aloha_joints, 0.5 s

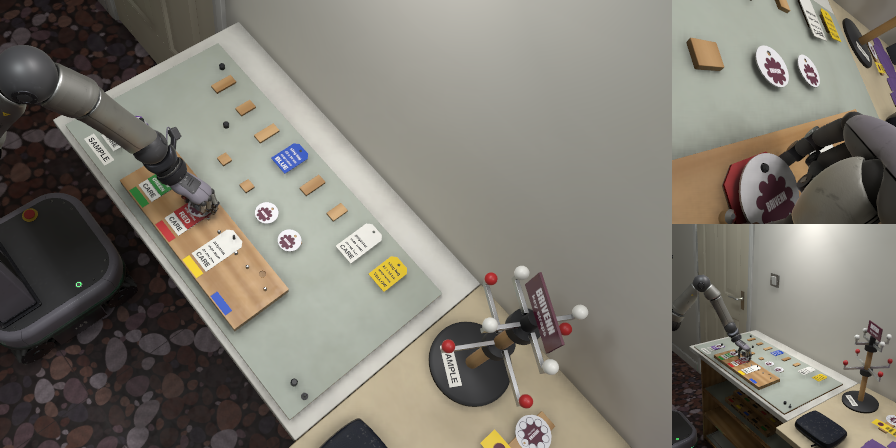R joints 153 21 -27 122 72 25 -51, 388 -426 47, -6 -3 -100, 45 -89 0, 34, tips 12 7 104, 12 70 105, 6 37 60, -8 34 53. Torso joints 706. Base. Camera 118 -1003 1314, 35 26 -90, 76 -63 11
[2.671, 0.359, -0.479, 2.125, 1.262, 0.434, -0.886, 0.42, 0.012, 0.007, 0.104, 0.012, 0.070, 0.105, 0.006, 0.037, 0.060, -0.008, 0.034, 0.053, 0.706, 0.000, 0.000, 0.000]

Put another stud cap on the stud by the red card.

[2.703, 0.316, -0.499, 2.131, 1.354, 0.404, -0.969, 0.53, 0.012, 0.001, 0.104, 0.012, 0.076, 0.105, 0.006, 0.036, 0.060, -0.008, 0.034, 0.054, 0.706, 0.000, 0.000, 0.000]
